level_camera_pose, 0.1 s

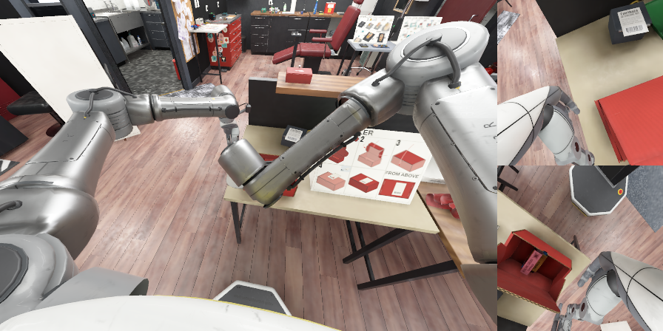R -16 426 383, 4 37 93, -23 91 -35, 22, tips 14 24 134, 17 77 136, 7 47 80, -11 44 71. L -53 510 542, 12 80 -59, 2 -60 -80, 52, tips 11 -4 134, 16 -97 135, 7 -47 80, -11 -43 71. Base. Head 10 48. Camera 658, 0 75 67, 100 0 0
R496606346504537593477591465022t500500500i500500500m500500500r500500500 L487628385512580441502440420052t500500500i500500500m500500500r500500500 B500500500 E500500

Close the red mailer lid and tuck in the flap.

R499602347500541591486590460022i500499499 L491626389523572435507432427052m500501499
